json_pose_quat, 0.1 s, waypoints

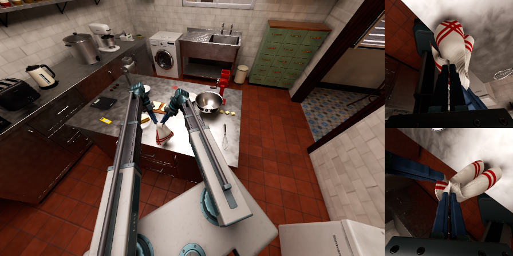R 620 -146 244, 15 58 -80, -36 -72 -59, 2. L 664 -108 224, -46 -11 -88, 22 -97 1, 2. Camera 29 -38 891, 54 -31 -78, -49 -87 0
{"right": {"position": [0.620, -0.146, 0.244], "rotation": [0.317, -0.928, 0.196, -0.013], "gripper": 0.002}, "left": {"position": [0.664, -0.108, 0.224], "rotation": [0.030, 0.964, 0.108, -0.241], "gripper": 0.002}}

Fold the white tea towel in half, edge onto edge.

{"right": {"rotation": [0.318, -0.927, 0.199, -0.014], "gripper": 0.004}, "left": {"position": [0.664, -0.109, 0.225], "rotation": [0.030, 0.965, 0.108, -0.239], "gripper": 0.000}}
